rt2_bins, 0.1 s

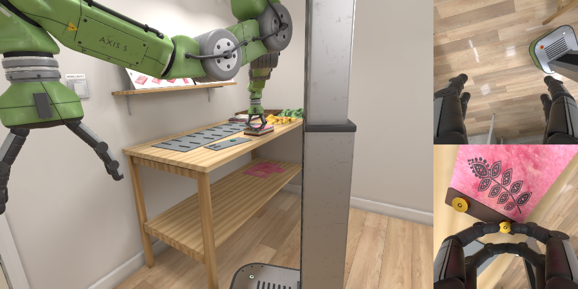R 180 -604 37, -1 11 -99, -100 -8 0, 14, tips 20 -15 130, 18 15 130, -18 5 130, -18 -5 130. L 291 509 194, 0 0 -100, -56 -83 0, 126, tips 18 74 147, 18 -74 147, -18 -74 147, -18 74 147. Base. Camera -43 743 324, 32 -91 -25, -95 -31 -7

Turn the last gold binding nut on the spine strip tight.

0 128 128 128 128 128 128 255 128 128 128 128 128 128 128 127 128 128 129 128 128 128 128 128 128 128 0 128 128 128 128 128 128 128 128 128 128 128 128 128 128 128
